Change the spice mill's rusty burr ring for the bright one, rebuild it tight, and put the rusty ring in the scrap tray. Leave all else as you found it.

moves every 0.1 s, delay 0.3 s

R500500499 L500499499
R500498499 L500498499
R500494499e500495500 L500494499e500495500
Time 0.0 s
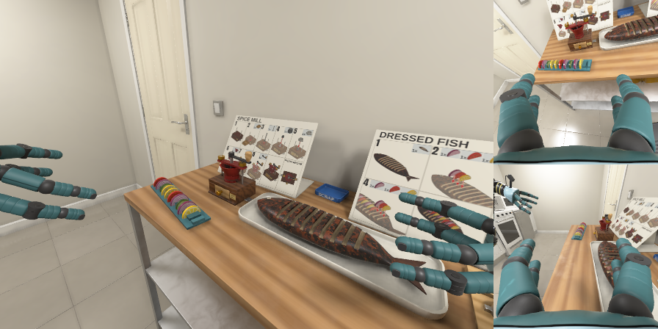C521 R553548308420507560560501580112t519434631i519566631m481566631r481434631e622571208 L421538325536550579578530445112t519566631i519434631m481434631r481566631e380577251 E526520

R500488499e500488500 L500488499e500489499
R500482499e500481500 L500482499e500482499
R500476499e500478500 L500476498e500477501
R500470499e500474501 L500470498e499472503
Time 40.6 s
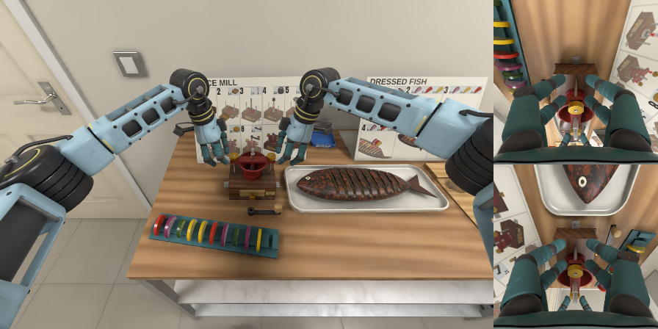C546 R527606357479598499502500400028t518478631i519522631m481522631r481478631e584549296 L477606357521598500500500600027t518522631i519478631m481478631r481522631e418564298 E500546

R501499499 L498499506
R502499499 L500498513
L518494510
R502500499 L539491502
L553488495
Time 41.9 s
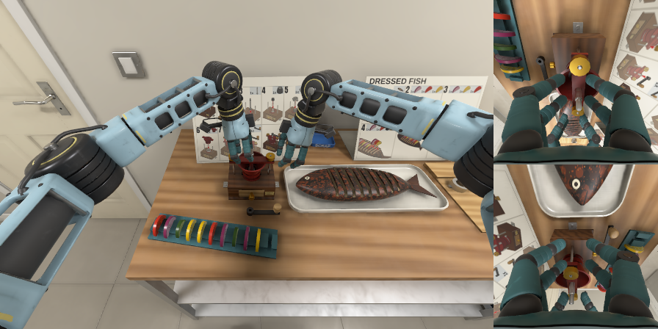C546 R525605355479598500501500400028t518478631i519522631m481522631r481478631e585549295 L494602355520598500500500600028t518522631i519477631m481479631r481522631e429561301 E500546

R482495513t500501500r500502500 L480505519r500496500
R514501513 L517496517t501500500
R538507509 L544491507t500501500
R556511503 L557488497
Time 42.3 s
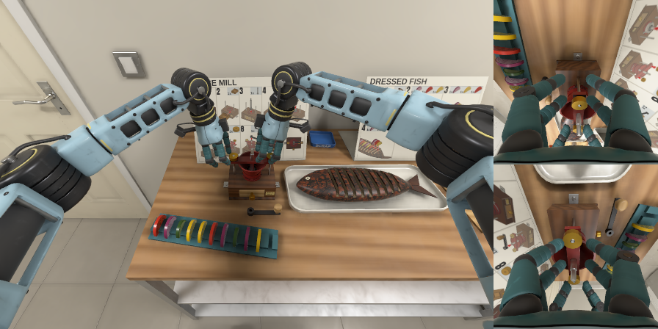C546 R509602357480598500501500400029t519478631i519522631m481522631r481478631e571548300 L477606357522598500500500600028t519522631i519478631m481478631r481523631e419564298 E500546

R562515497i500495500 L559487493
R545511487 L540492488
R519507478m500496499e528499488 L517496483
R483496481e501492499 L486502484
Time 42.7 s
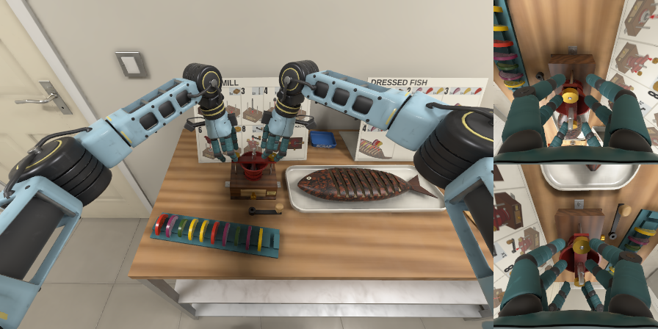C546 R518603361480598500501500400031t519478631i519525631m481522631r481478631e577549300 L487603360521598500500500600028t519522631i519478631m481474632r481522631e429561301 E500546

R456488489m500499500e477493509 L462506488
R443486499e458493515 L444509495
R442488503e453496515 L438514500t501495500
R460492510r500506499 L455509511
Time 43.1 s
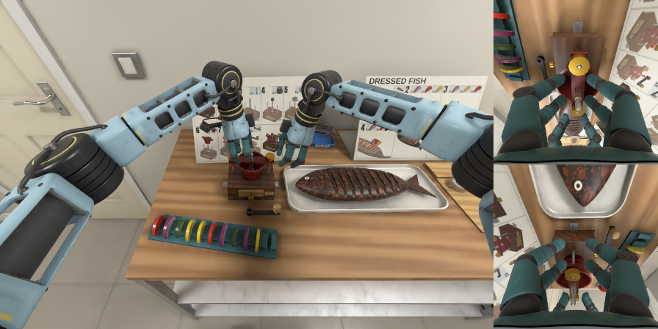C546 R525606355479598500501500400028t519478631i519522631m481522631r481478631e585549295 L494602355520598500500500600029t519523631i519478631m481478631r481522631e429561300 E500546

R482495514r500502500 L481506519
R513502514 L516496517
R538507509 L543490507
R556511502 L557488497
